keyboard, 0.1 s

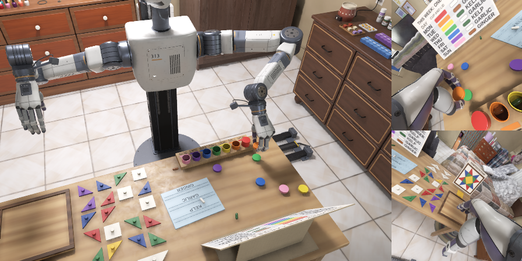R -531 747 798, 0 100 0, 27 0 -96, 96, tips 15 -12 123, 21 106 124, 4 106 125, -13 107 122, -28 104 102. L 268 945 861, 0 100 -1, -34 1 94, 29, tips 15 -25 124, 24 -69 125, 6 -70 125, -10 -42 57, -22 -41 51. Base. Camera 1025, 1 71 71, 100 -1 0

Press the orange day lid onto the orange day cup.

L> a14 w7 x15 ring -1 -1 -1
